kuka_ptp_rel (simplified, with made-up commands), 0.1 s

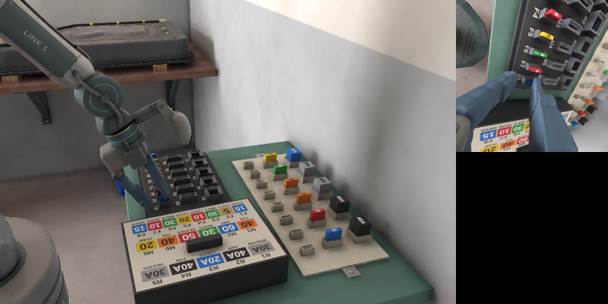R joints -17 -5 145 -10 17 105, 386 93 863, 38 6 -92, 91 17 39, 28. Torso joints 20. Base. Camera 450 -644 1336, 10 88 -46, 99 -11 0

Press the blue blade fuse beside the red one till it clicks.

PTP_REL {A1 -0.02, A2 -1.87, A3 -0.88, A4 1.36, A5 2.69, A6 -1.41}
